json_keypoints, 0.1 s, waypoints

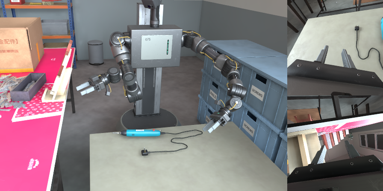R 472 -503 360, 34 -91 -25, 94 35 0, 60. L 710 150 192, 29 -80 -53, -91 -6 -41, 44. Camera 1748 -424 918, -89 19 -43, 20 98 2
{"right": {"points": [430.7, -394.3, 390.1, 434.1, -517.1, 359.7, 509.3, -488.7, 359.5]}, "left": {"points": [675.5, 246.4, 255.3, 680.7, 148.3, 179.3, 739.0, 152.1, 205.2]}}

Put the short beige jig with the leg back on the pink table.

{"right": {"points": [433.0, -394.1, 389.9, 437.6, -516.8, 359.5, 512.5, -487.7, 359.3]}, "left": {"points": [674.5, 246.1, 255.2, 680.2, 147.9, 179.4, 738.4, 152.0, 205.5]}}
